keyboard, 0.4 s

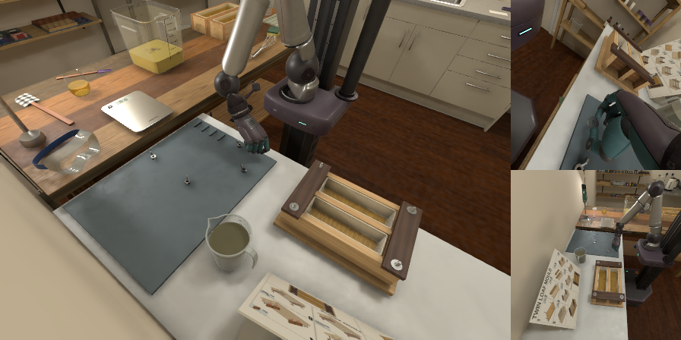R 31 593 600, 0 100 0, 74 0 -67, 8, tips 17 30 107, 18 62 108, 7 44 68, -10 42 60, -22 41 55. Base. Camera 625, 4 76 65, 100 -5 0

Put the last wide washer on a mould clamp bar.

> d6 r79 s18 e1 x3
